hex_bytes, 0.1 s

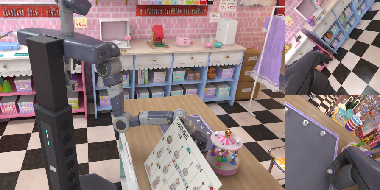R 316 840 1064, 0 100 0, 100 0 4, 3, tips 16 33 124, 16 59 125, 6 44 70, -10 40 62, -22 39 57. L -467 640 1750, 0 100 -1, -16 -1 -99, 96, tips 15 12 123, 21 -106 124, 4 -106 125, -13 -107 122, -28 -104 102. Base. Camera 858, 1 44 90, 100 -3 0

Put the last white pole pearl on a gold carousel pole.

800802775800800800FFF800800800800800800800800800800800800800800800800800800800800800000800800800800800800800800800800800800800800800800800800
